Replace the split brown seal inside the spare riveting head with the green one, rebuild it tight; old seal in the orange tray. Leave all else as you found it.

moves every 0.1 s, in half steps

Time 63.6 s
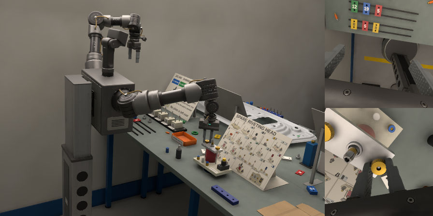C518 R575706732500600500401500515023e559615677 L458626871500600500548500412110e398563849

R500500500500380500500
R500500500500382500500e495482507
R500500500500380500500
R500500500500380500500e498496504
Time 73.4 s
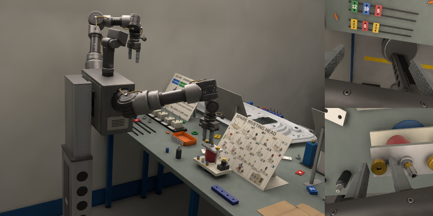C518 R575705732500600500558500418035e559616677 L458626871500600500548500412110e398563849

R500500498500620500500e500498498
R500500500500620500500
R500500500500618500500e500500502
R498500500500620500500e498496502
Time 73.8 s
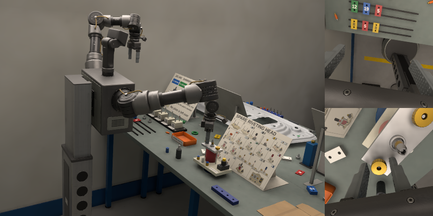C518 R575705732500600500477500403035e559616676 L458626871500600500548500412110e398563849

R500500500500620500500e498492502
R500500500500618500500
R500500498500620500500e502506498
R500500500500620500500e498496502
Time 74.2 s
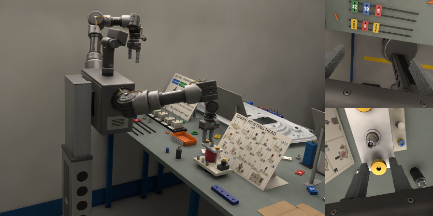C518 R575705732500600500417500444035e559616676 L458626871500600500548500412110e398563849

R500498500500620500500
R498500500500620500500e500502500
R500500500500620500500e498494504
R500500500500620500500
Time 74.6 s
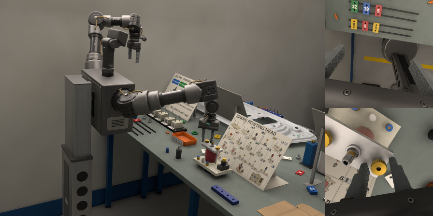C518 R575705732500600500403500525035e559616677 L458626871500600500548500412110e398564849

R500498500500618500500
R500500498500612500483e503512496
R500500500500572500500
hold
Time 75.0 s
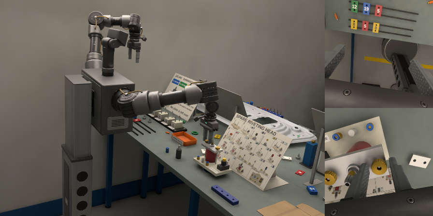C518 R575705732500600500453500588029e559617676 L458626871500600500548500412110e398563849

hold
hold
hold
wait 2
R500500500500454500500
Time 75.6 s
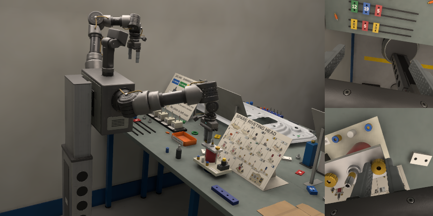C518 R575705732500600500455500589023e559617676 L458626871500600500548500412110e398563849

R500500500500406500500
R500500500500384500500e495482505
R500500500500380502500
R500500500500380500500
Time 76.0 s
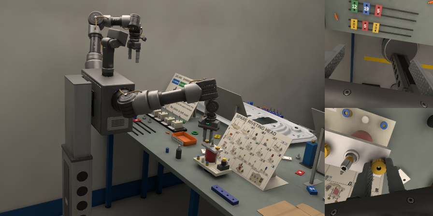C518 R575705732500600500407500536023e559615677 L458626871500600500548500412110e398564849

R500500500500382500500e495482507
R500500500500380500500
R500500500500380500500
R500500500500380500500
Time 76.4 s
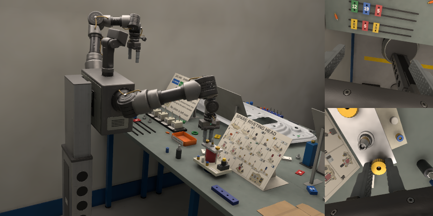C518 R575705732500600500411500454023e558612678 L458626871500600500548500412110e398563849

R500500500500382500500e500498500
R500500500500382500500
R500500500500382500500e500502500
R500500500500380500500
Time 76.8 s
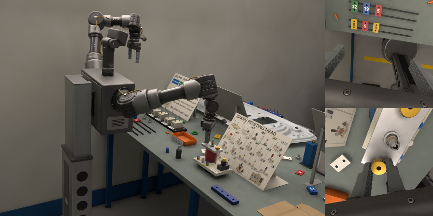C518 R575705732500600500465500406023e557611678 L458626871500600500548500412110e398563849

R500500500500380500500
R500500500500378500500e500500502
R500500500500380500500e502504498
R500500500500382500500
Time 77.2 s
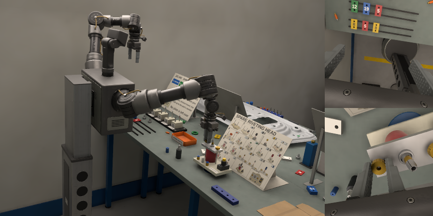C518 R575705732500600500556500417023e557611678 L458626871500600500548500412110e398563849

R500500500500380500500e502504500
R500500500500380500500
R500500500500382500500
R500500500500380500500e500502500
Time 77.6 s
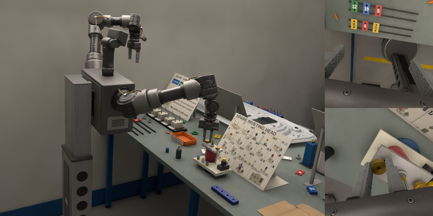C518 R575705732500600500597500477023e557610678 L458626871500600500548500412110e398563849

R500500500500382500500
R500498500500382500500
R500498500500378500500e502504500
R500498500500380500500
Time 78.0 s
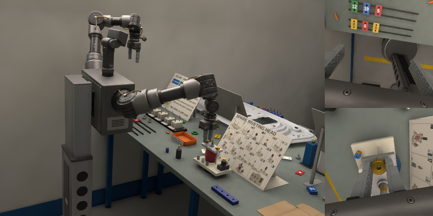C518 R575705732500600500575500566023e557611678 L458626871500600500548500412110e398563849

R500498500500390500512
R500498500500426500500
hold
hold
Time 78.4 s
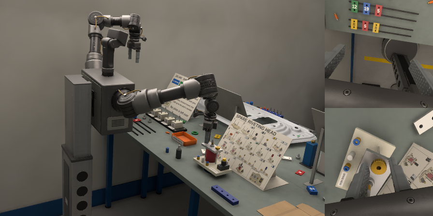C518 R575705732500600500532500595034e557610678 L458626871500600500548500412110e398563849

R500500500500508500500
R500502500500546500500
R498502500500590500500
R500500500500614500500
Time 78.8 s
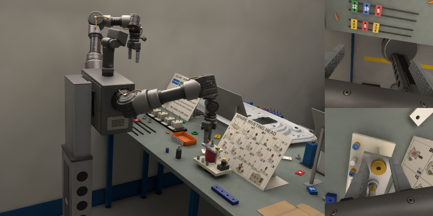C518 R575705732500600500559500580035e558611678 L458626871500600500548500412110e398563849

R500500500500618500500
R500500500500620500500
R500500498500618500500e503512496
R500500500500618500500
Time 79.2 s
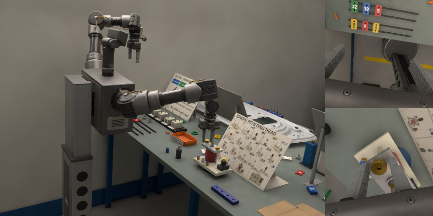C518 R575705732500600500600500509035e559615676 L458626871500600500548500412110e398563849

R500500500500618500500e500502500
R500500500500620500500e498496502
R500500500500620500500
R500500500500620500500e502504498
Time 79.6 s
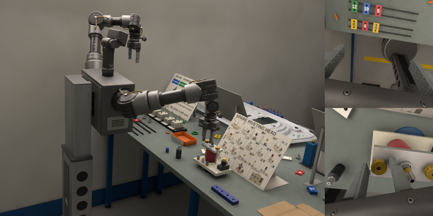C518 R575705732500600500573500431035e559616676 L458626871500600500548500412110e398564849

R500500498500620500500e500498500
R500500500498620500500
R498500500498620500500e500502502
R498500500500620500500e498494502
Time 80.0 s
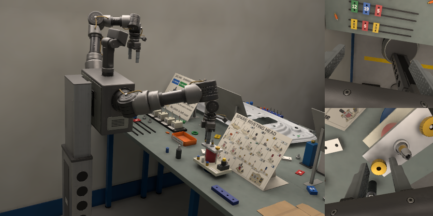C518 R575705732500600500496500400035e559616676 L458626871500600500548500412110e398563849

R500500500500618500500
R500500500500620500500e502506500
R500502498500618500500e498494502
R500500500500618500500
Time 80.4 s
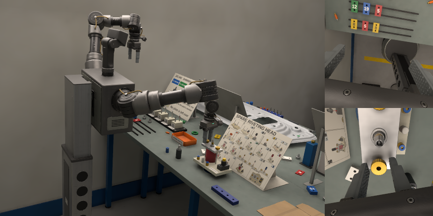C518 R575705732500600500424500436035e559616676 L458626871500600500548500412110e398563849

R500498500500620500500
R500500500500620500500e500500500
R500500500500620500500e498494504
R500500500500620500500
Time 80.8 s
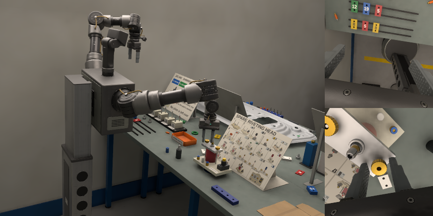C518 R575705732500600500400500504035e559616676 L458626871500600500548500412110e398563849

R500500500500620500500e500500500
R500500500500620500500e498492502
R500498500500610500483
R498500498500574500500
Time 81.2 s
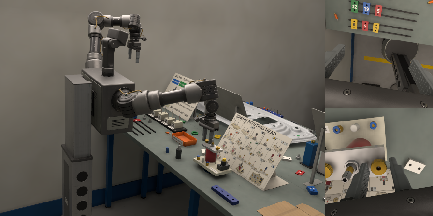C518 R575705732500600500444500583029e559616677 L458626871500600500548500412110e398563849

hold
hold
R500500500500500500500
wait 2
R500500500500452500500e496490502
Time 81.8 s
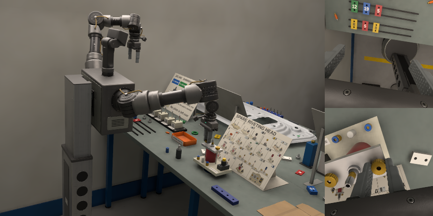C518 R575705732500600500455500589023e559617676 L458626871500600500548500412110e398563849

R500500500500406500500
R500500500500382500500
R500500500500382500500e495482507
R500500500500380500500
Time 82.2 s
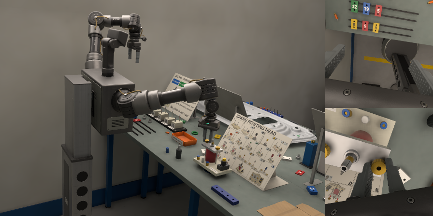C518 R575705732500600500407500537023e558614677 L458626871500600500548500412110e398564849

R500500500500380500500
R500500500500380500500
R500500500500380500500
R500500500500380500500
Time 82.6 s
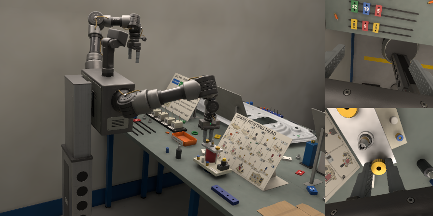C518 R575705732500600500411500455023e557611678 L458626871500600500548500412110e398564849

R500500500500380500500e500498502
R500500500500382500500e504508498
R500500500500380500500
R500500500500380500500
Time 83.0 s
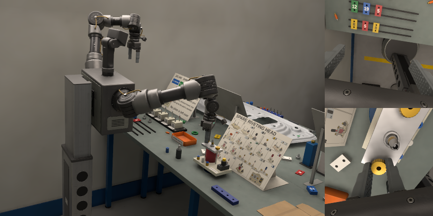C518 R575705732500600500475500403023e558611678 L458626871500600500548500412110e398563849

R500500500500380500500e500502500
R500500500500380500500
R500500500500380500500e502504498
R500500500500380500500
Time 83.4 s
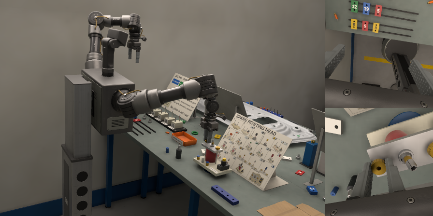C518 R575705732500600500556500417023e557611678 L458626871500600500548500412110e398563849

R500500500500380500500
R500500500500380500500e500500500
R500500500500380500500e502508496
R500500500500380500500
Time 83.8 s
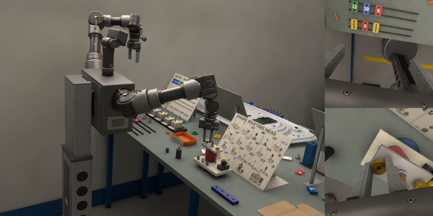C518 R575705732500600500599500487023e557611678 L458626871500600500548500412110e398563849

R500500500500380500500e500500500
R500500500500380500500
R500500500500380500500
R500500500500382500500
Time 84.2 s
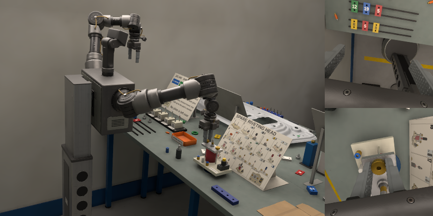C518 R575705732500600500575500566023e557610679 L458626871500600500548500412110e398563849

R500500500500388500512
R500500500500426500500
hold
hold
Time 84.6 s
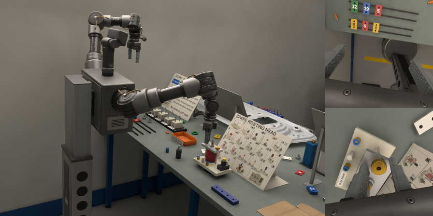C518 R575705732500600500531500595035e556608679 L458626871500600500548500412110e398563849

R500500500500508500500
R500500500500544500500
R500500500500584500500
R500500500500606500500
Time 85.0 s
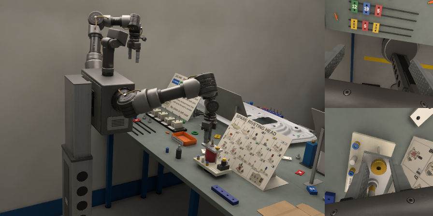C518 R575705732500600500549500587035e557609679 L458626871500600500548500412110e398563849

R500500498500604500483
R500500498500568500500
R500500500500528500500
hold
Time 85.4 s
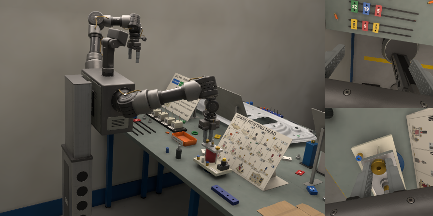C518 R575705732500600500589500546023e558612678 L458626871500600500548500412110e398563849

hold
hold
R500498500500484500500
R500496500500472500500
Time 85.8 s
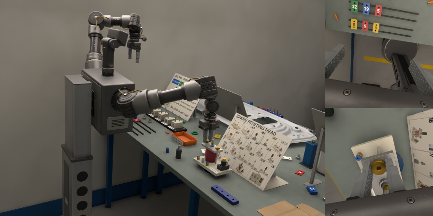C518 R575705732500600500586500551023e558612678 L458626871500600500548500412110e398563849

R498496500500476500500
hold
hold
R500500500
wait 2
R500502500
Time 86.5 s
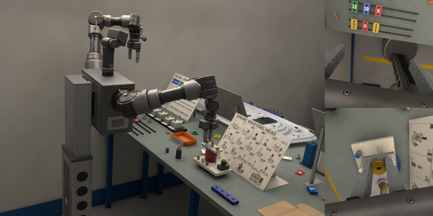C518 R575704732500600500582500557023e558611678 L458626871500600500548500412110e398563849

R500504500500500500512
hold
hold
hold
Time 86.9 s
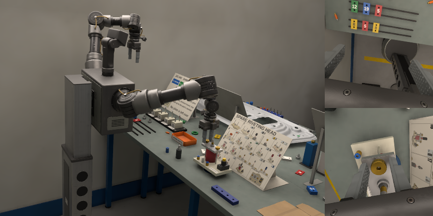C518 R575705732500600500582500557035e558612678 L458626871500600500548500412110e398563849

R500500500500524500500
R500500500500564500500
R500500500500596500500e503510494
R500498500500610500500
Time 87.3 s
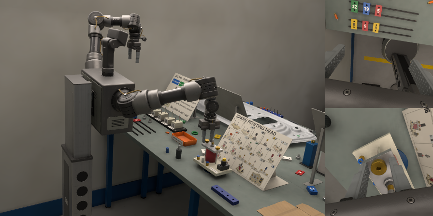C518 R575705732500600500595500531035e558613677 L458626871500600500548500412110e398563849

R500500500500610500500
R500500500500612500500
R500500500500612500500e503512494
R500500498500610500500e498496500
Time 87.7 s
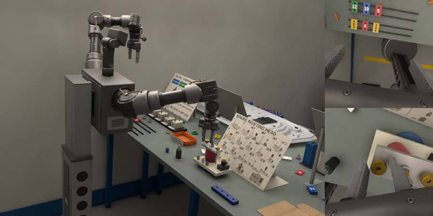C518 R575705732499600500584500446035e559616676 L458626871500600500548500412110e398563849

R500500498500610498500
R498498500500610498500e500500500
R498500500500610500500e500498502
R500500500500612500500e498492504
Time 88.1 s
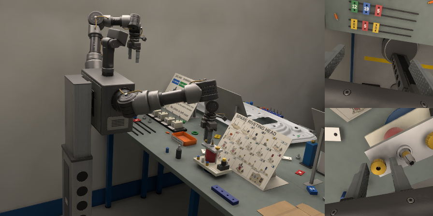C518 R575705732500600500523500403035e559616676 L458626871500600500548500412110e398563849

R500500500500612500500
R500500500500612500500e502506498
R500500500500610500500e498496502
R500500500500610500500
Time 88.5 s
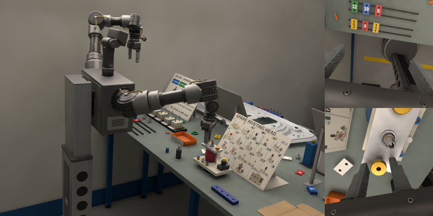C518 R575705732500600500447500415035e559616676 L458626871500600500548500412110e398563849

R500498500500588500482e500500500
R500500500500548500500
hold
hold
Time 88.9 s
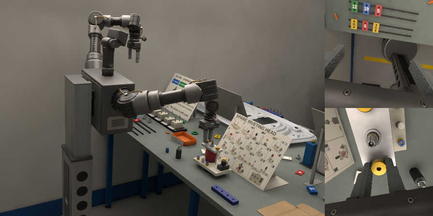C518 R575705732500600500418500443023e559616676 L458626871500600500548500412110e398563849

hold
hold
R500500500500456500500
R500500500500412500500
R500500500500392500500e495484505
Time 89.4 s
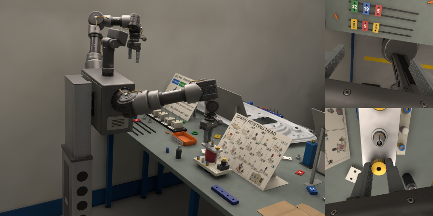C518 R575705732500600500438500422023e559615677 L458626871500600500548500412110e398563849

R500500500500390500500
R500498500500388500500
R498498500500388500500
R500498500500390500500e495480507
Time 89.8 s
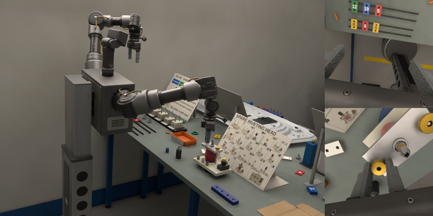C518 R575705732500600500511500401023e558612678 L458626871500600500548500412110e398564849

R500498500500388500500e498492502
R498498500500390500500
R498500498500390500500
R500498500500390500500e500500498
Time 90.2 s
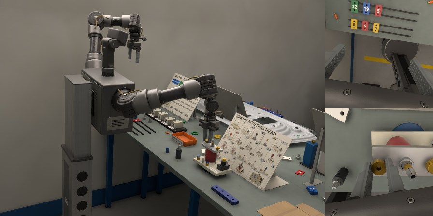C518 R575705732500600500578500438023e557610678 L458626871500600500548500412110e398563849

R500498500500390500500
R500498500500390500500
R500498500500388500500e500500500
R500498500500390500500e502506498
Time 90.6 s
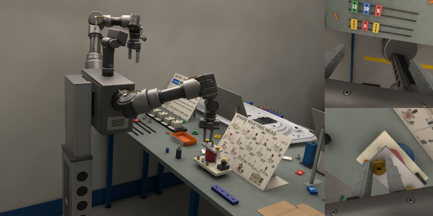C518 R575704732500600500600500501023e557610678 L458626871500600500548500412110e398563849

R500500498500396500500
R500498498500432500500
hold
hold
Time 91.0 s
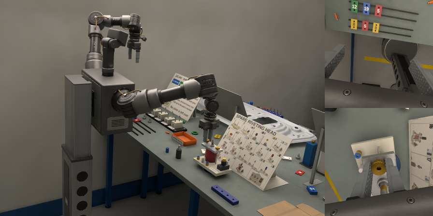C518 R575704732500600500582500557023e557610678 L458626871500600500548500412110e398563849

R500500500
hold
R500502500
R500504500
R500504500500498500512
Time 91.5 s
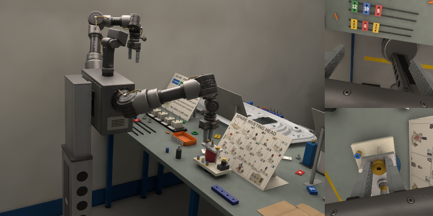C518 R575705732500600500582500557023e557610678 L458626871500600500548500412110e398563849

hold
R500500500500500500500
hold
hold
hold
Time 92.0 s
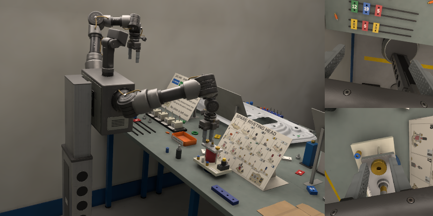C518 R575705732500600500582500557035e557610678 L458626871500600500548500412110e398563849

R500500500500524500500
R500500500500564500500
R500500498500596500500
R500500500500610500500
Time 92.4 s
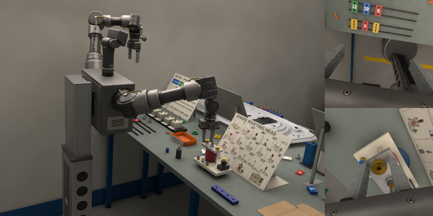C518 R575705732500600500599500513035e558612677 L458626871500600500548500412110e398563849

R500500500500612500500
R500500500500612500500e504512498
R500502500500612500500
R500500500500610500500
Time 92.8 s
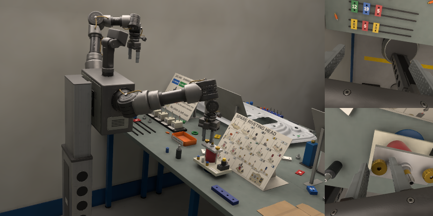C518 R575705732500600500579500439035e559615677 L458626871500600500548500412110e398563849

R500500498500610500500e498494500
R500500500500612500500
R498500500500610500500
R498500500500610500500e502506500
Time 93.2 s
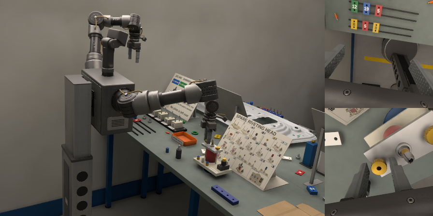C518 R575705732500600500513500401035e559616676 L458626871500600500548500412110e398563849

R500500500500610500500e498492502
R500500500500612500500
R500500500500612500500e502508500
R500500500500612500500e498496502
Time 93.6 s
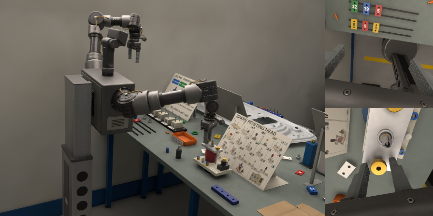C518 R575705732500600500446500416035e559616676 L458626871500600500548500412110e398563849

R500500500500586500483
R500500500500546500500
hold
hold
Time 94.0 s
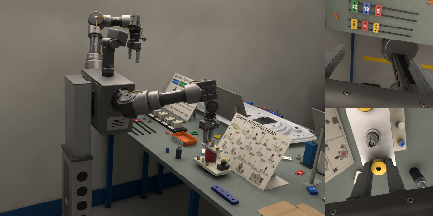C518 R575705732500600500418500443023e559616676 L458626871500600500548500412110e398564849

hold
hold
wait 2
R500500500500456500500e497488504
R500500500500412500500
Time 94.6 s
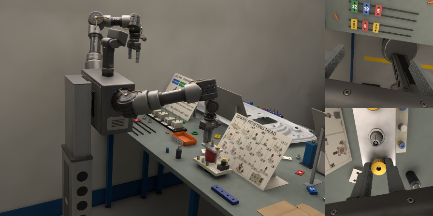C518 R575705732500600500424500434023e559615677 L458626871500600500548500412110e398564849

R500498500500392500500
R500498500500390500500
R500498500500388500500e495480507
R500498500500388500500
